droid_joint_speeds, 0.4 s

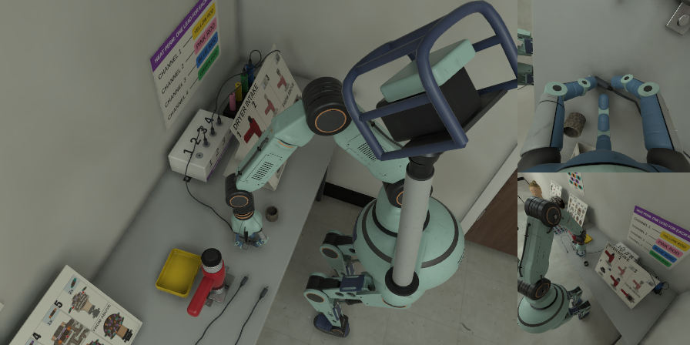R joints -29 26 114 0 38 34, 327 220 21, -16 2 -99, 98 -11 -16, 25, tips 0 -20 146, 18 10 146, -18 10 146. Torso joints 201. Base. Camera 53 814 1276, 23 -54 -81, -92 -39 0

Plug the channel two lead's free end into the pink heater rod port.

[-0.02, -0.01, 0.04, 0.00, -0.02, 0.02, 0.81, 0.000, -0.002, 0.002, 0.000, 0.000, 0.000, 0.000, 0.000, 0.000, 0.000, 0.000, 0.000, 0.000]
